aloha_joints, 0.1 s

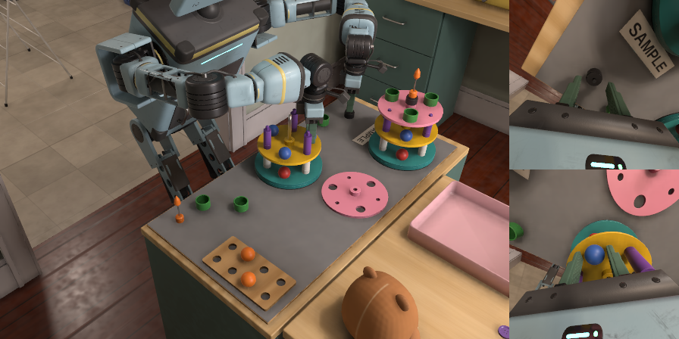R joints 129 7 -96 84 -78 86 32, 491 31 118, 0 0 -100, 71 -71 0, 45. L joints 125 66 -100 119 91 -85 83, 434 315 60, 0 0 -100, 50 -87 0, 46. Torso joints 403. Base. Camera 1229 -957 1022, -53 55 -65, 72 69 -1
[2.178, 1.147, -1.753, 2.084, 1.592, -1.491, 1.450, 0.42, 2.249, 0.116, -1.681, 1.473, -1.360, 1.509, 0.556, 0.41, 0.403, 0.000, 0.000, 0.000]

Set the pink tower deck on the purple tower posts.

[2.178, 1.148, -1.752, 2.085, 1.592, -1.491, 1.450, 0.42, 2.272, 0.112, -1.661, 1.454, -1.341, 1.533, 0.549, 0.41, 0.403, 0.000, 0.000, 0.000]
